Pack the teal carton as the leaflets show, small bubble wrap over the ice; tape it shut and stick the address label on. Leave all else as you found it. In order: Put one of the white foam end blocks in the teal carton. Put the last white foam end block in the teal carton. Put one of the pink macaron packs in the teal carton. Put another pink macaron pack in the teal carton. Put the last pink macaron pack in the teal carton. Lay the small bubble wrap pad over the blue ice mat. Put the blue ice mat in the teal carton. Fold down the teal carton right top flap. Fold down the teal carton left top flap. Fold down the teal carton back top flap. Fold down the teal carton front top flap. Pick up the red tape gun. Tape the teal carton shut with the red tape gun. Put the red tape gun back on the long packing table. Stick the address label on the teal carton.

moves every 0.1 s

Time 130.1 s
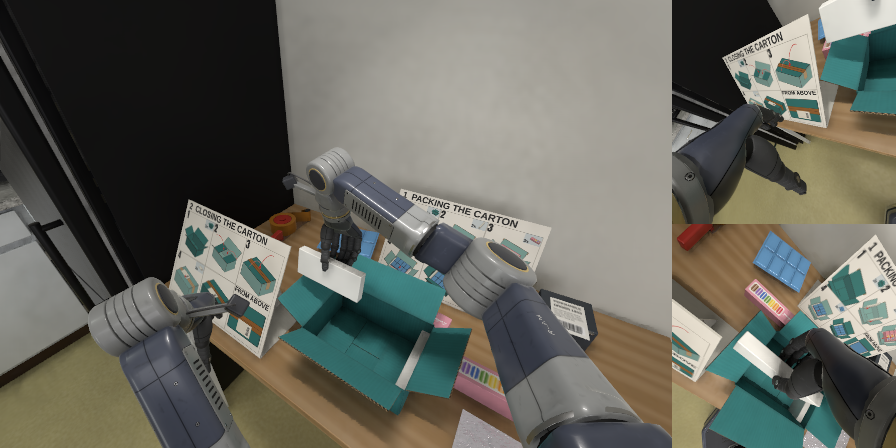C533 R496608372480591463543542580019t515530625i522565625m504563625r487560622l472562610e552571323 L441618330500600500519500402096t515512623i521394624m504394625r487393622l472396602e483616266 E489533

B470484501
B480490501
B491496500
hold
hold
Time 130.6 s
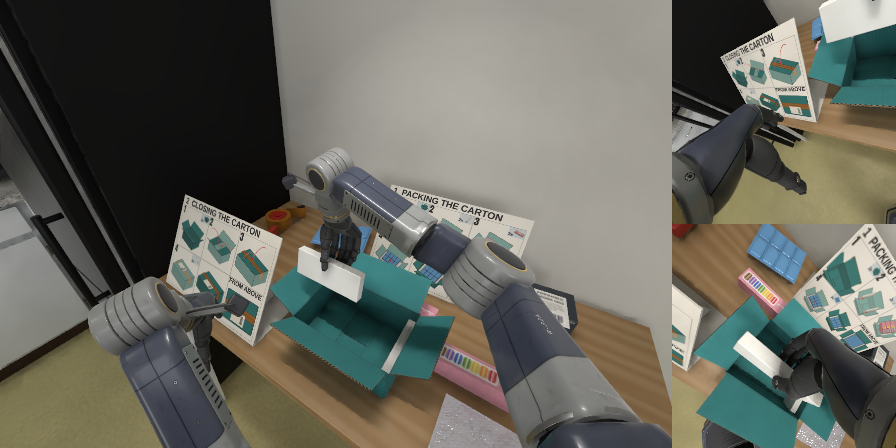C533 R496609372480591463543542580019t515530625i522565625m504563625r487560622l472562610e554571320 L441618330500600500519500402096t515512623i521394624m504394625r487393622l472396602e485616263 E489533

hold
hold
hold
hold
hold
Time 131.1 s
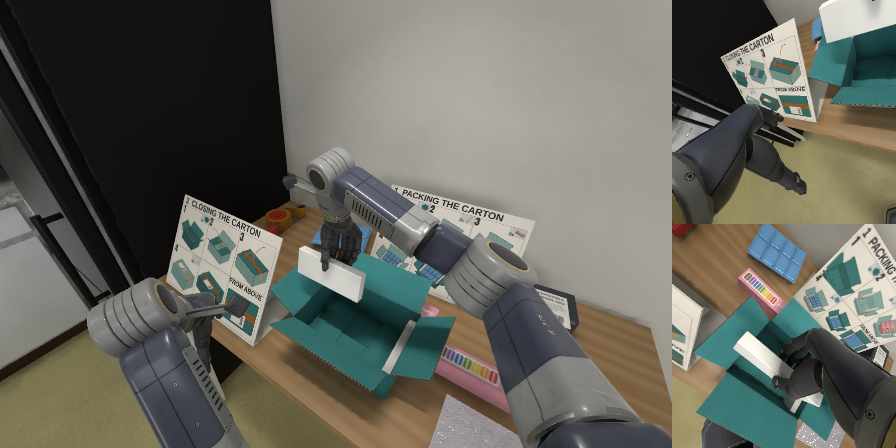C533 R497608371480591463543542580019t515530625i522565625m504563625r487560622l472562610e554571320 L442618329500600500519500402096t515512623i521394624m504394625r487393622l472396602e485616263 E489533

hold
R500500499501496500500
R501500498502492500500
R502501498502489500500
R501502499503486499500
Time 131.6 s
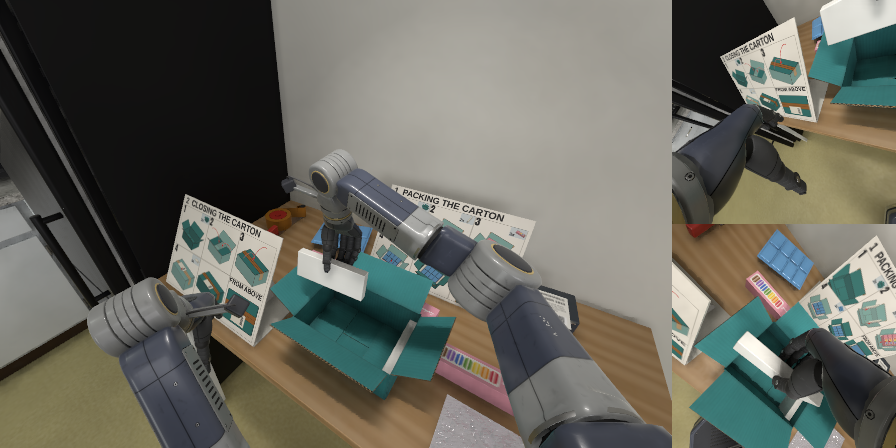C533 R497609371485592463532540586019t515530625i522565625m504563625r487560622l472562610e556572320 L442618329500600500519500402096t515512623i521394624m504394625r487393622l472396602e485616263 E489533

R501503500504484499500
R501502499504483500500
R501502499503483500500
R501503499503483500500
R502503499503483500500
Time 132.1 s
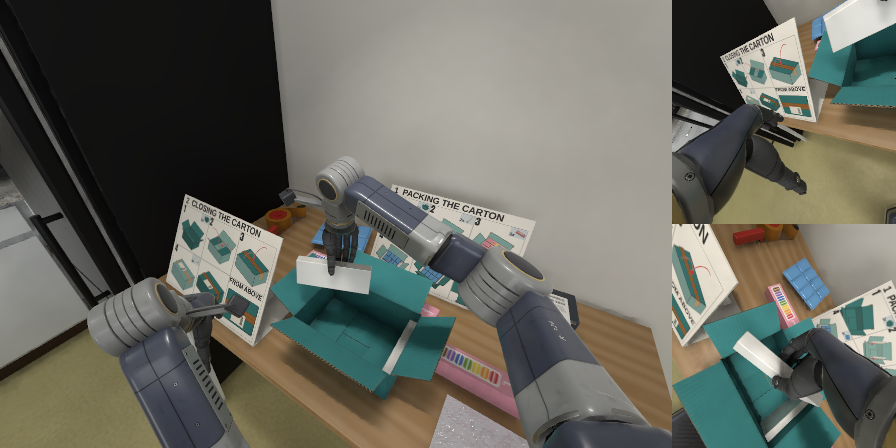C534 R499611372497594466503534594019t515530625i522565625m504563625r487560622l472562610e560575319 L442618329500600500519500402096t515512623i521394624m504394625r487393622l472396602e485616263 E489533

R502502499504483500500e509500499
R501502498504483499500
R501502498504484499500
R501503498503484500500
R502503499503483500500
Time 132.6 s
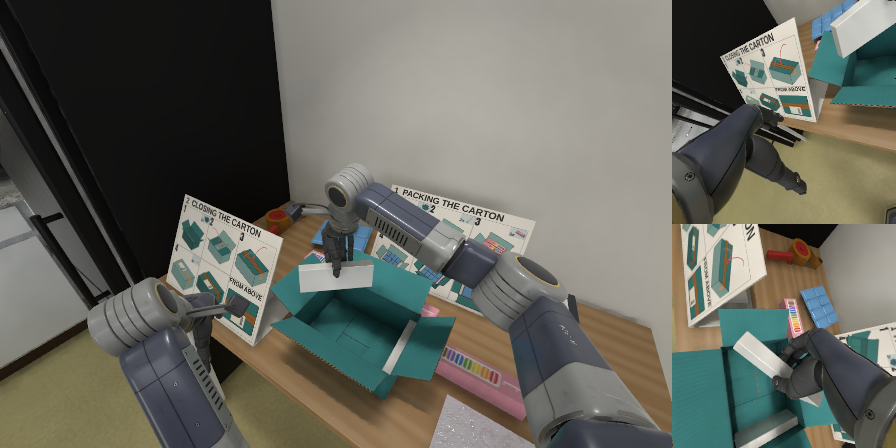C533 R500613372508596473474528592019t515530625i522565625m504563625r487560622l472562610e565576318 L442618329500600500519500402096t515512623i521394624m504394625r487393622l472396602e485616263 E489533

R501503498503483500500
R501502498503484500500
R501502499504484500500
R501502499503485500500
R501501498502489500500
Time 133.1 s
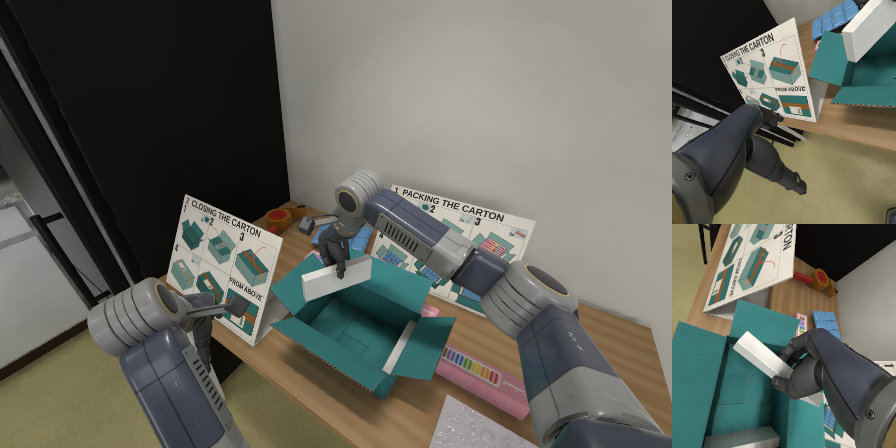C533 R501615372515597482448523582019t515530625i522565625m504563625r487560622l472562610e568579316 L442618329500600500519500402096t515512623i521394624m504394625r487393622l472396602e485616263 E489533

R501501498502493500500t500510497i499494498r500498499
R500500499501496500500
hold
hold
hold
R499511498e500502500
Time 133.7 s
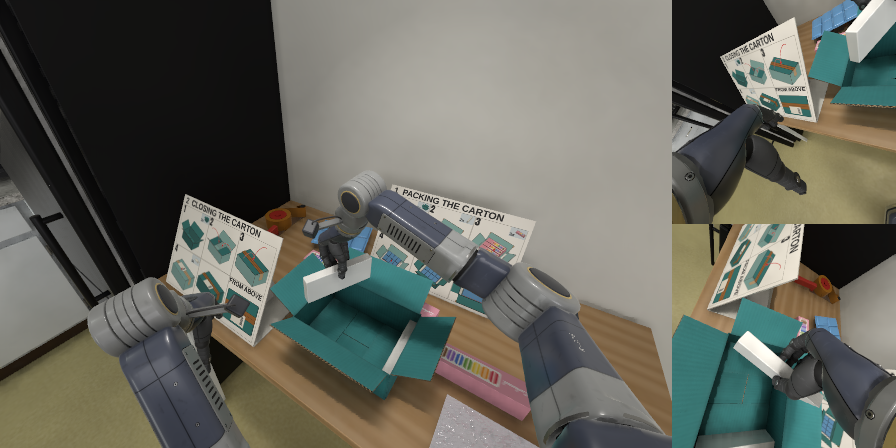C534 R501615372516597484443522579019t516530624i521565625m504563625r487560621l472562610e569580316 L442618329500600500519500402096t515512623i521394624m504394625r487393622l472396602e485616263 E489533

R499524498499500500500
R499534499498500500500
R498538500498500500500
R498535500499498500500
R498528499500495500500
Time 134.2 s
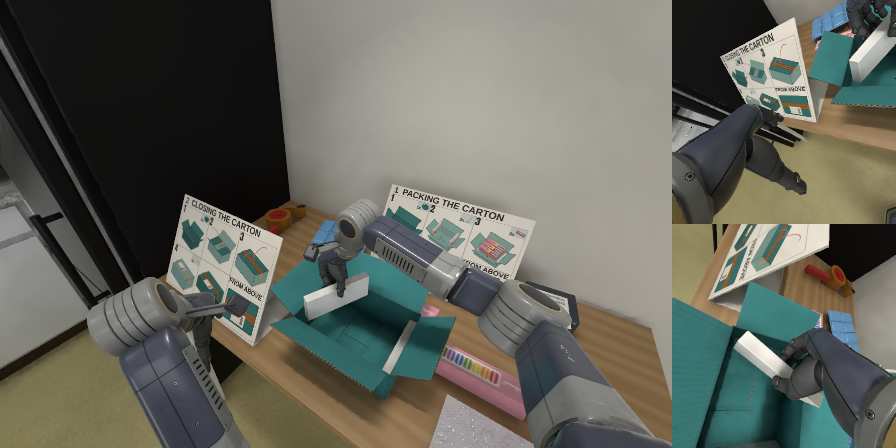C534 R500632372516597481442524578019t516530624i521565625m504563625r487560621l472562610e568588314 L442618329500600500519500402096t515512623i521394624m504394625r487393622l472396602e485616263 E489533

R500520498500491500500
R500515497500489500500e500504498
R501513497500489500500
R501512497500489500500
R501512498501489500500
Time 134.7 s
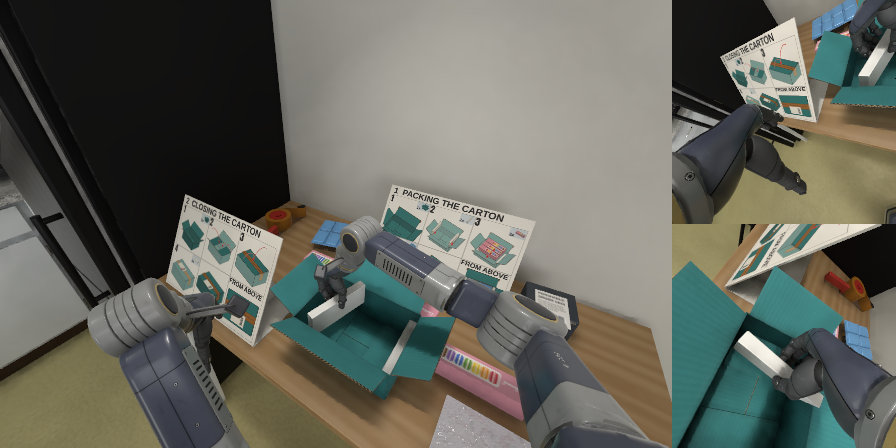C533 R501641372519597484430525567019t516530624i521565625m504563625r487560621l472562610e568592313 L442618329500600500519500402096t515512623i521394624m504394625r487393622l472396602e485616263 E489533

R501512498501489500500
R501512497500489500500
R501513497500489500500
R501514497500489500500
R501515498500490500500
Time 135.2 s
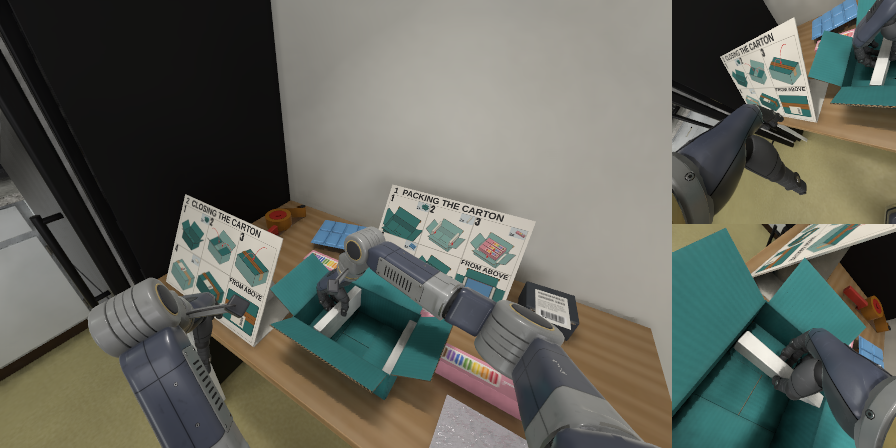C534 R502649371522597489417525549019t516530624i521565625m504563625r487560621l472562610e568595311 L442618329500600500519500402096t515512623i521394624m504394625r487393622l472396602e485616263 E489533

R500515498
R499514498500498500500t499508498i500496499m500497499r500499500
R500508499t500503500i500499500m500499500r500499500
Rt500499500i500501500m500501500r500501500l500501500
Rt500498500i500502500m500502500r500503500l500503500
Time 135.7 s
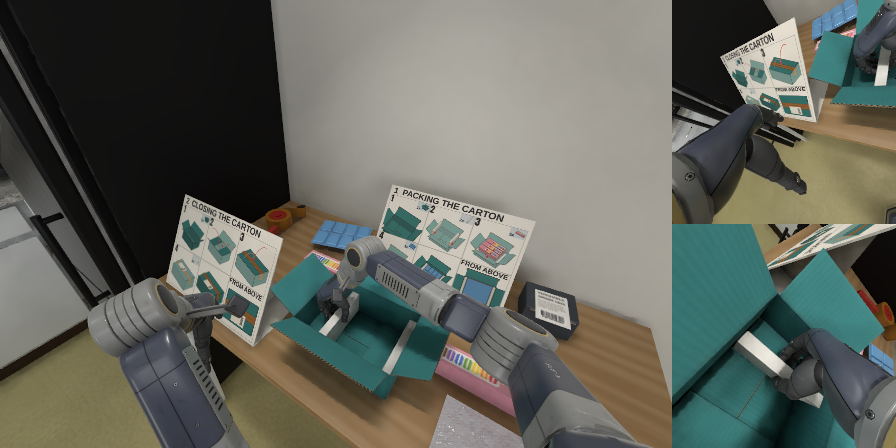C533 R502655371523597490414525545020t516529625i521565625m504563625r487560622l472562610e567597311 L442618329500600500519500402096t515512623i521394624m504394625r487393622l472396602e485616263 E489533

Rt500497500i500504500m500504500r500504500l500504500
Rt500496500i500505500m500505500r500505500l500505500
Rt500491500i500508500m500509500r500511500l500513500
Ri500505500r500511500l501511500
hold
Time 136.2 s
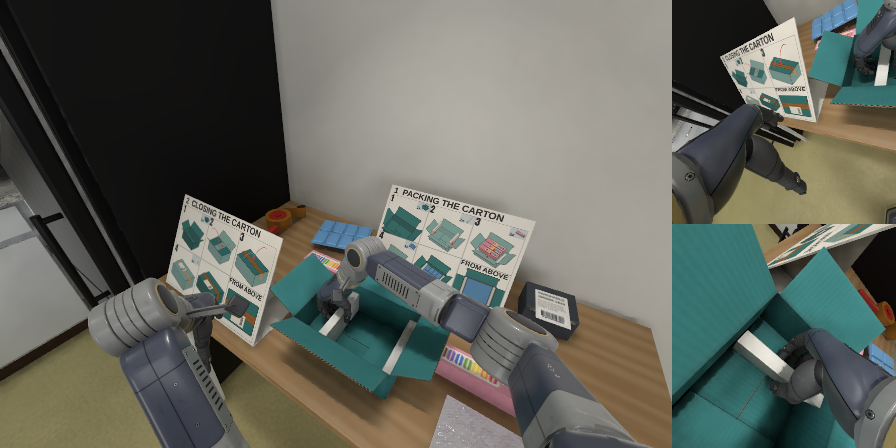C534 R502655371523597490414525545038t515520625i521574625m504573625r487572622l472575610e567597310 L442618329500600500519500402096t515512623i521394624m504394625r487393622l472396602e485616263 E489533

hold
hold
hold
R500498499
R500490498t500501500
R500482498
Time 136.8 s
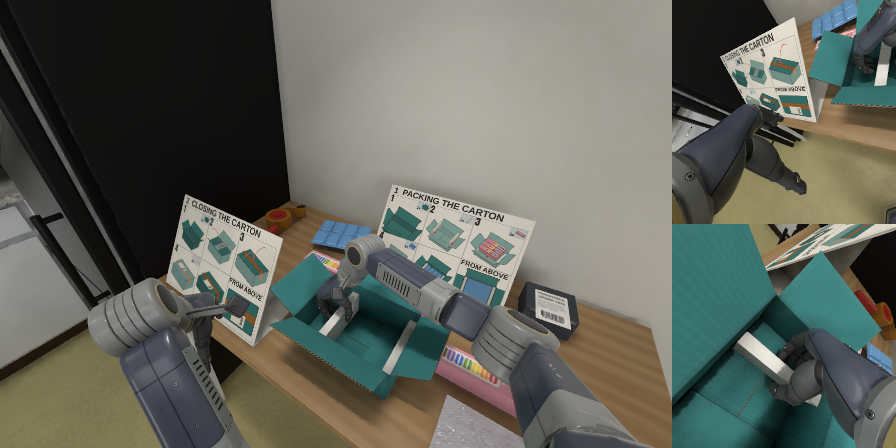C534 R502652371523597490414525545040t515519625i521574625m504574625r487575622l473577610e567597310 L442618329500600500519500402096t515512623i521394624m504394625r487393622l472396602e485616263 E489533

R500480499e502489505
R499482499
R499489499
hold
hold
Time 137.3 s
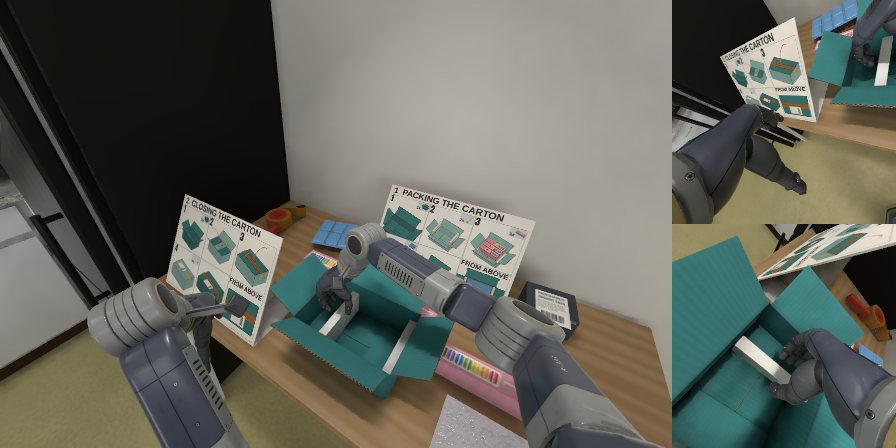C533 R502646371523597490414525545040t515519625i521574625m504574625r487575622l473577610e568593312 L442618329500600500519500402096t515512623i521394624m504394625r487393622l472396602e485616263 E489533

R501497498501503501500t500505500i500496500m500496500r500496500l500498500
R502494497501507502500t500513500i500489500m500488500r500488500l500490500
R503495496502512504500t499513500i500489500m500488500r500488500l500490500 L500499498
R503498496502516505500t500505499i500494500m500495500r500494500
R504500496502517505500t500505498i500497499m500499499r500495500l500493500
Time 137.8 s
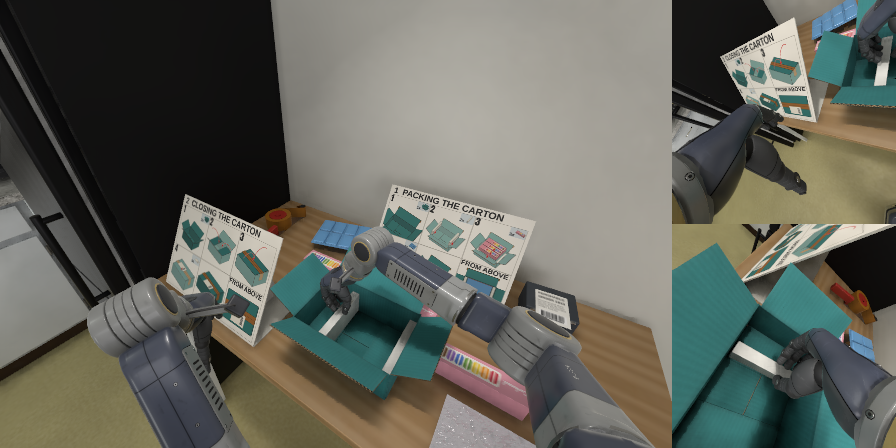C533 R503645370514598489423518562017t515531624i521563625m504563625r487564622l473566610e573596309 L442618329500600500519500402096t515512623i521394624m504394625r487393622l472396602e485616263 E489533

R504500496503517505500t500503500i500497500m500497500l500496500
R504500496503518505500t500501500i500499500m500499500l500497500e512508491
R504500496502518505500t500504499i500498500m500498500
R504499496502518505500t500501500i500498500m500498500
R504499495503518505500t500502500i500499500m500499500
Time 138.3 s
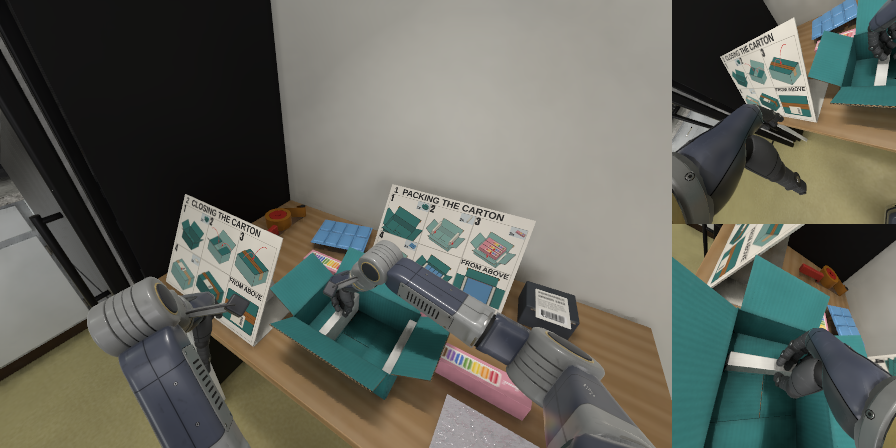C533 R505645368502600491444509583010t515536623i521560625m504561625r487560622l473562610e579601303 L442618329500600500519500402096t515512623i521394624m504394625r487393622l472396602e485616263 E489533

R504500495503517505500t500505499i500498499m500499499
R503500495503517505500t500499500i500499500m500499500
R503500495502518505500t500503499i500498500
R504500496502518506500t500498501i500502501m500501501
R504500496503517506500t500504500i500499500m500500499
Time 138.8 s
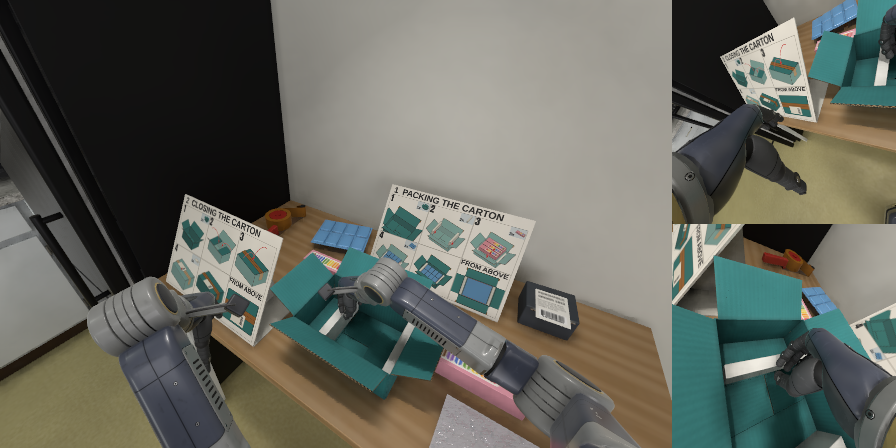C533 R506645367490599497474500597006t515538623i521559625m504560625r487560622l473562610e581609297 L442618329500600500519500402096t515512623i521394624m504394625r487393622l472396602e485616263 E489533

R503499495503517505500t500497501i500501500m500499500e499511490
R503499495502518505500m500499500e497510492
R503500495502518505500e495511491
R503500495503518505500e494512491
R503500495503517505500t500499500
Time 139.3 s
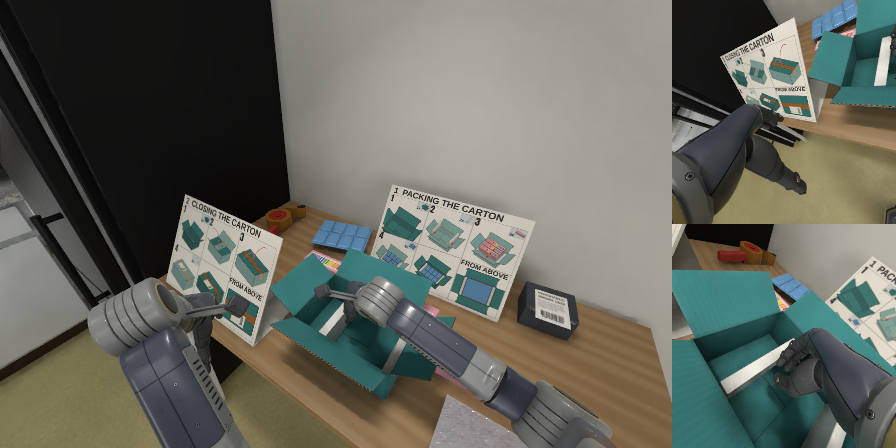C533 R508645365480598507508494600009t515535624i521559625m504559625r487560622l473562610e579616291 L442618329500600500519500402096t515512623i521394624m504394625r487393622l472396602e485616263 E489533

R503501494502517505500
R503503495502517505500
R501516497502513503500
R499529498501507501500
R498536499501503500500e495509489
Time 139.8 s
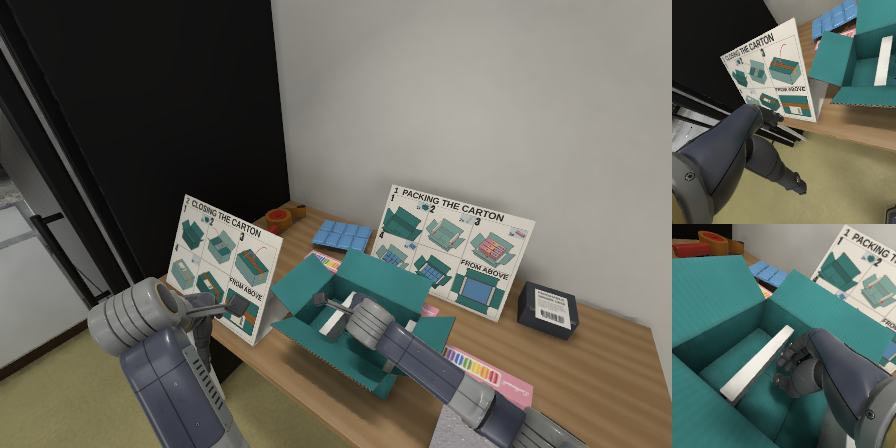C533 R509654364476596516534493594010t515534624i521559625m504559625r487560622l473562610e575623285 L442618329500600500519500402096t515512623i521394624m504394625r487393622l472396602e485616263 E489533

R497535501e496506493
R492524505500500500500
R486512508
R484503509
R484500509
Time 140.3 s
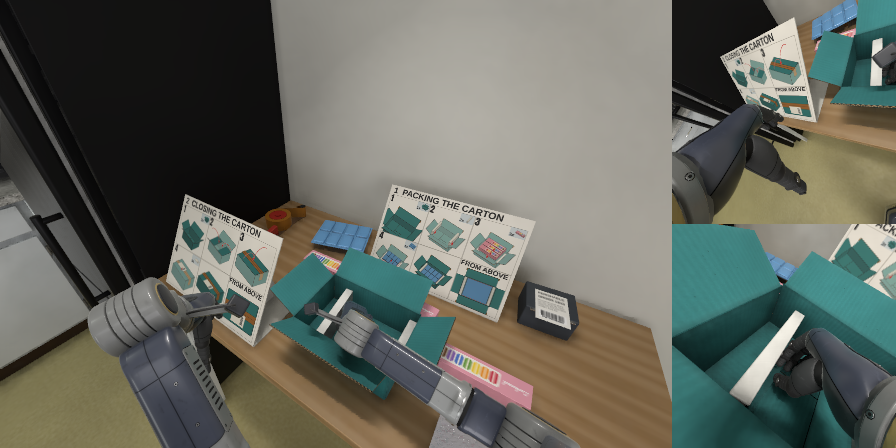C533 R503664368476596516534493594010t515534624i521559625m504559625r487560622l473562610e570623287 L442618329500600500519500402096t515512623i521394624m504394625r487393622l472396602e485616263 E489533

R485499509
R485499509
R485498509
R485499509
R486499509
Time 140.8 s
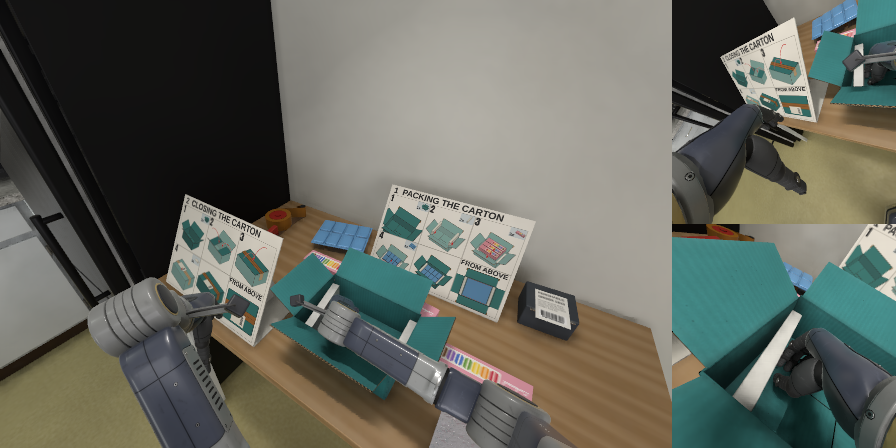C533 R495664374476596516534493594010t515534624i521559625m504559625r487560622l473562610e564620294 L442618329500600500519500402096t515512623i521394624m504394625r487393622l472396602e485616263 E489533

R487499507
R492498504
R497499500
hold
Ri500500501
R501498499
R507492494e509500499
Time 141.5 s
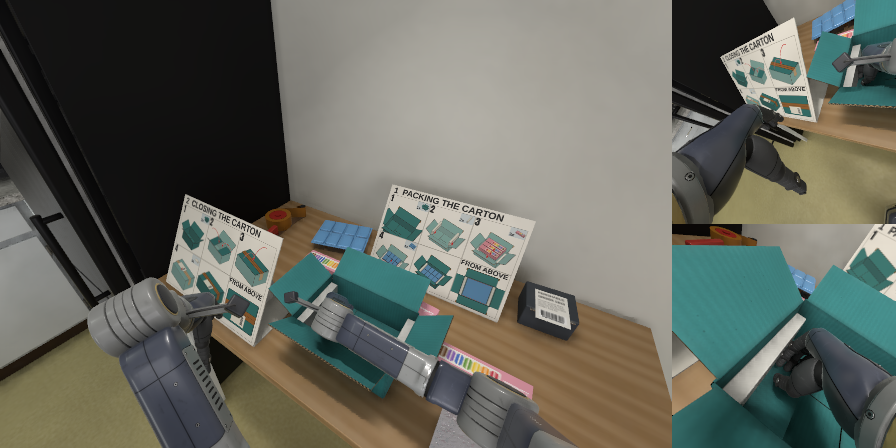C533 R493663375476596516534493594010t515534624i521559626m504559625r487560622l473562610e561619296 L442618329500600500519500402096t515512623i521394624m504394625r487393622l472396602e485616263 E489533

R513483490e515500496
R514468489e515498498
R512456491e512493503
R510449493500500500500e509488508
R508448493e507485511
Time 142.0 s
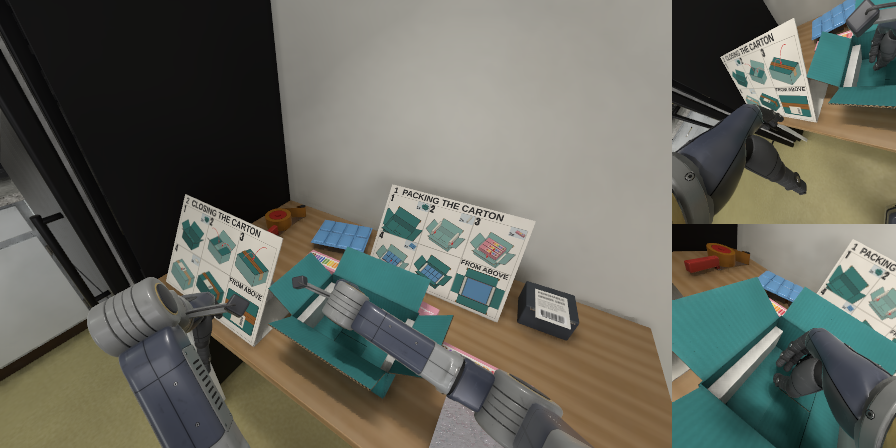C533 R499645371476596517534492594010t515534624i521559626m504559625r487560622l473562610e568616296 L442618329500600500519500402096t515512623i521394624m504394625r487393622l472396602e485616263 E489533

R508450493e506484513
R507453493e504484514
R506463495
R504475496
R501487497
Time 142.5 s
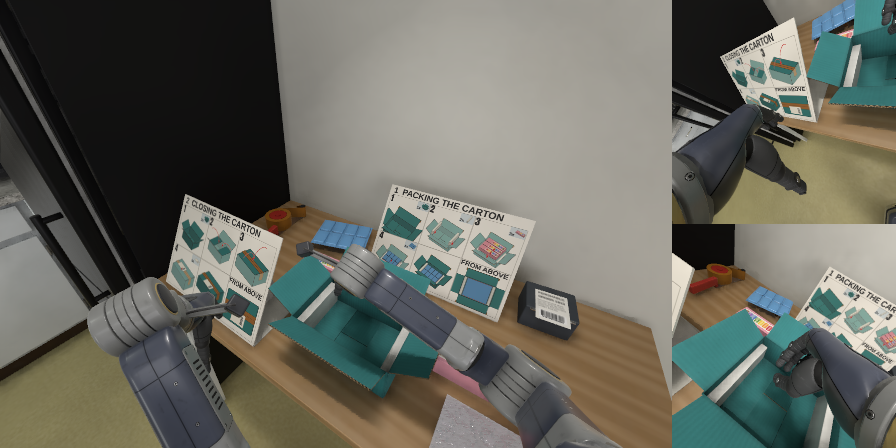C533 R503624368476596516534492594010t515534624i521559626m504559625r487560622l473562610e570609302 L442618329500600500519500402096t515512623i521394624m504394625r487393622l472396602e485616263 E489533

hold
R499499499
hold
B500501499
B502506493
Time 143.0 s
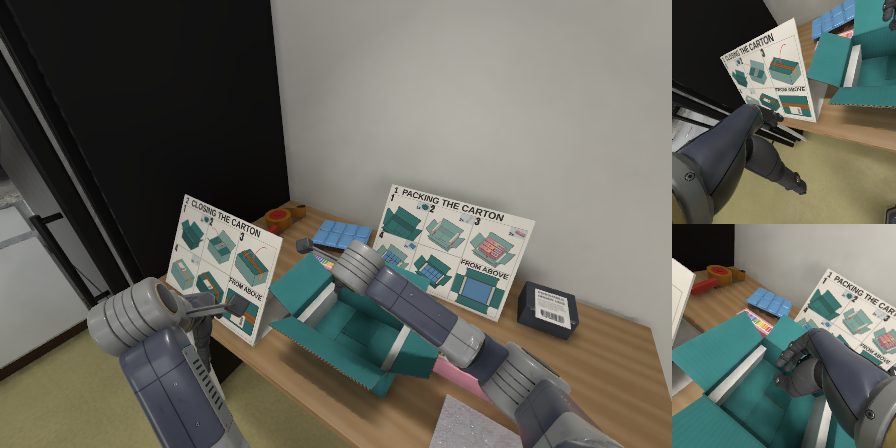C533 R503622368476596516534493594010t515534624i521559626m504559625r487560622l473562610e570609302 L442618329500600500519500402096t515512623i521394624m504394625r487393622l472396602e485616263 E489533

B505516481
B508528468
B512539456
B515548446
B518555438
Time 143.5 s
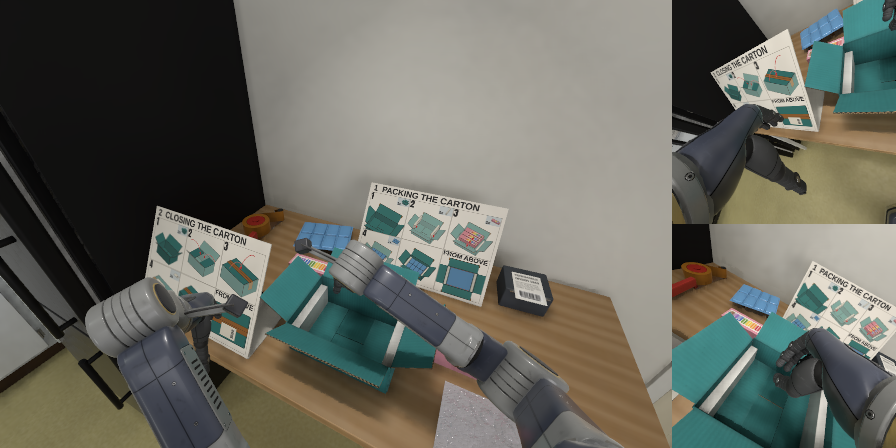C533 R502622368476596516534492594010t515534624i521559626m504559625r487560622l473562610e569609303 L441618329500600500519500402096t515512623i521394624m504394625r487393622l472396602e484616264 E489533

B519559433
B520560430
B520560431
B520557434
B518552439
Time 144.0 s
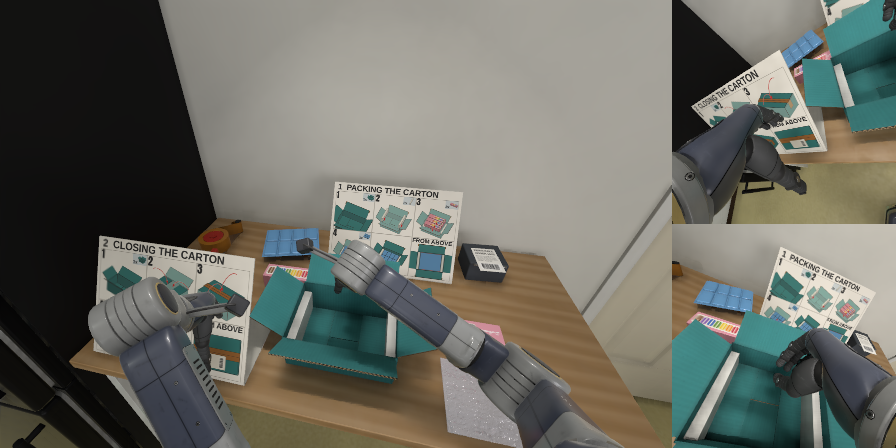C533 R503622368476596517534492594010t515534624i521559626m504559625r487560622l473562610e571609304 L442618329500600500519500402096t515512623i521394624m504394625r487393622l472396602e488616263 E489533

B515545447
B511537458
B508527470
B504515483
hold
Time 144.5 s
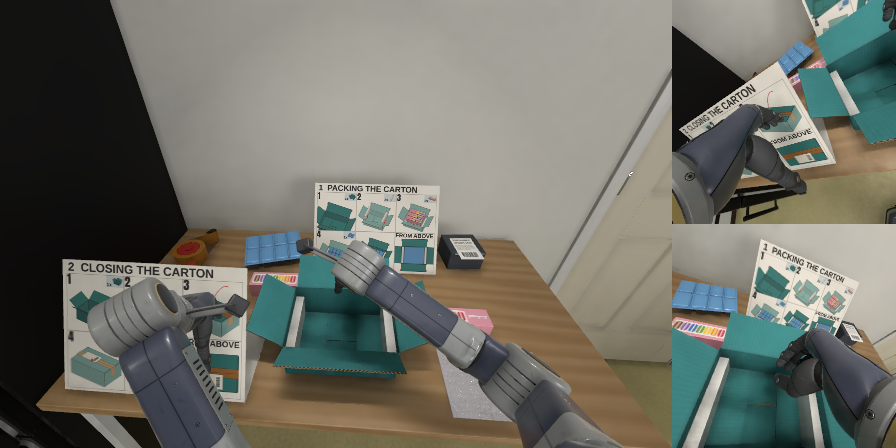C533 R504622368476596516534492594010t515534624i521559626m504559625r487560622l473562610e571609302 L442618329500600500519500402096t515512623i521394624m504394625r487393622l472396602e487616263 E489533

hold
hold
hold
hold
hold
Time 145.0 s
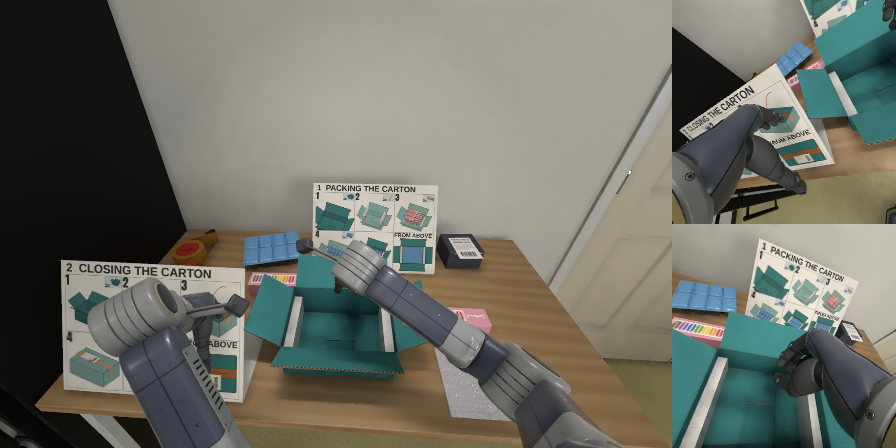C533 R503623368476596516534493594010t515534624i521559626m504559625r487560622l473562610e570609302 L442618329500600500519500402096t515512623i521394624m504394625r487393622l472396602e485616263 E489533

hold
hold
hold
R510499500499499499500t500493500i500508499m500508500r500507500l500507500
R522499501499497497500t500484500i500516499m500515500r501513500l500513500
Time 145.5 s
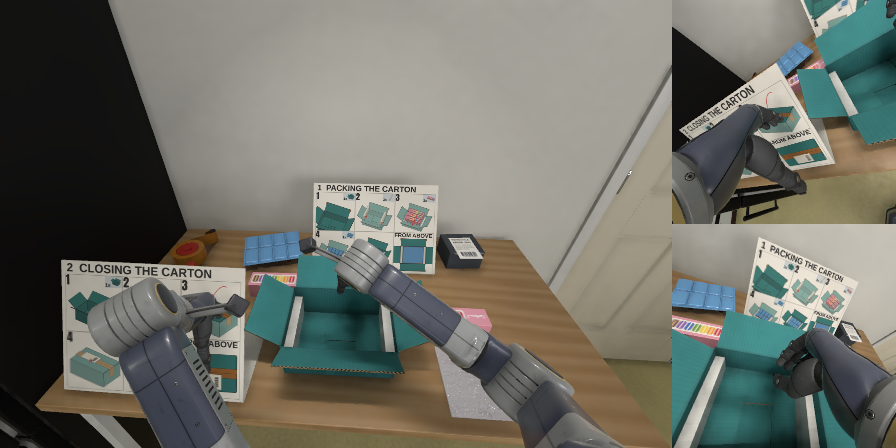C533 R506622368477596515533493594018t515531624i521563625m504563625r487564622l472566610e571609302 L442618329500600500519500402096t515512623i521394624m504394625r487393622l472396602e485616263 E489533

R534499502498496496500t500477500i500522500m500517500r501518500l500519500
R543500502497495495500t500474500i500525500m500525500r500522500l500524498e526499488
R548499503497495495500t500481500i500519500m500520500r500516501l500519497e529497486
R549499503498496495500t500489500m500514500r500514499e527497485
R549499503498496495500m500505500e525498483
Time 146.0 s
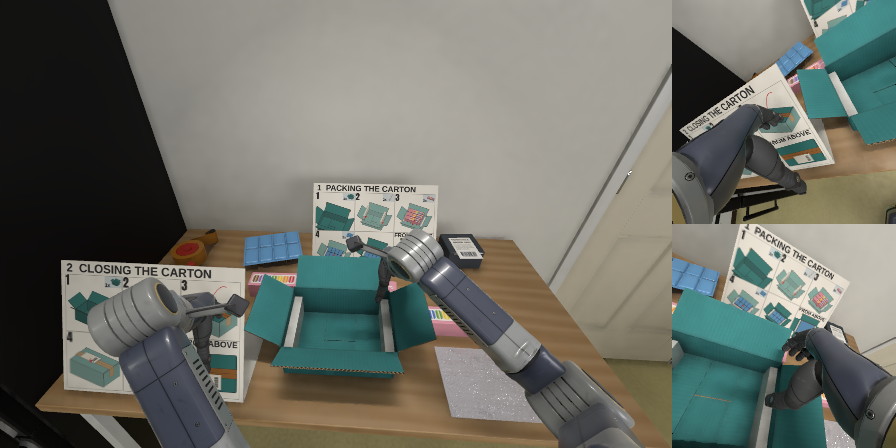C533 R528623370484598510525494597076t515502625i521593625m504592625r488590622l472594607e584609294 L442618329500600500519500402096t515512623i521394624m504394625r487393622l472396602e485616263 E489533

R548499502498496495500r500504499e523497484
R549499502498496495500e522496484
R549500503498495496500e520496485
R548503503498496496500e517496485
R547507503498496495500
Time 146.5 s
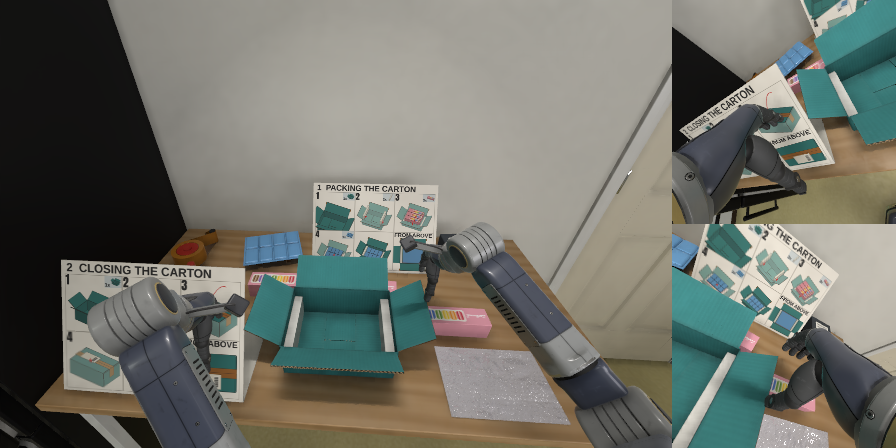C533 R557624372492600504516497599078t515500625i521593625m504593625r488594621l472595607e596607285 L442618329500600500519500402096t515512623i521394624m504394625r487393622l472396602e485616263 E489533

R545515502498496495500
R542522502498496496500
R536527502498497497500
R529528501499498497500e504505488
R520524500499498497500
